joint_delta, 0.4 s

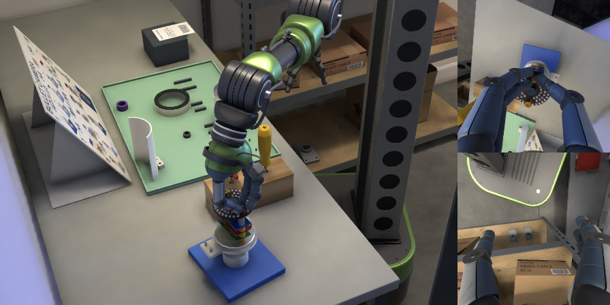R joints 20 -11 38 -22 -58 -30, 116 -245 656, 6 15 -99, 91 40 12, 126, tips 0 -75 146, 12 74 147, -12 74 147. L joints 65 25 76 8 -69 152, 324 758 1058, -18 1 -98, 75 65 -13, 3, tips 0 11 145, 12 -10 146, -12 -10 147. Torso joints 839. Base. Camera 298 1639 1902, 4 -77 -63, -100 -1 -4

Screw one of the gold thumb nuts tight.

R497500501502499502500i500500500m500500500 L500499479502521495499t500500500i500500500m500500500 B500500500
